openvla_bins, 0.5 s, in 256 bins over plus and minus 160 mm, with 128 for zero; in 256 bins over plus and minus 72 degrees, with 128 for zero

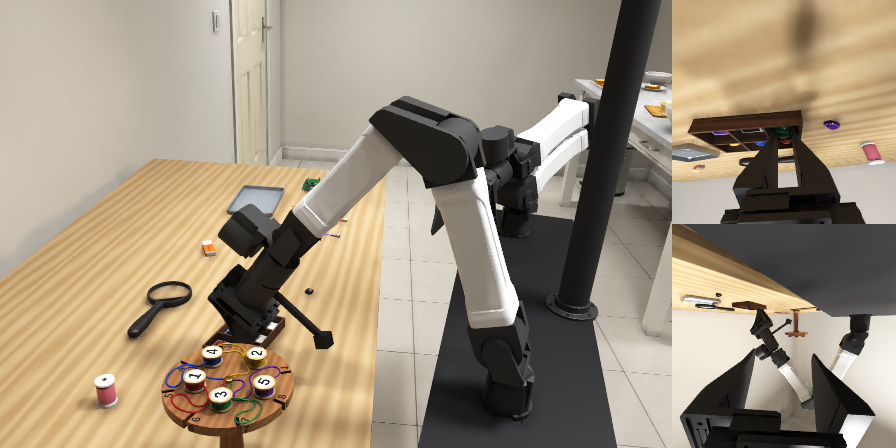R 224 20 1153, -66 51 -55, 71 21 -67, 75. L -149 201 979, -54 66 52, -36 37 -86, 19. Camera 609, 3 -91 -41

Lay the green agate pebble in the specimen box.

128 128 128 128 128 128 255 128 131 129 128 128 128 61
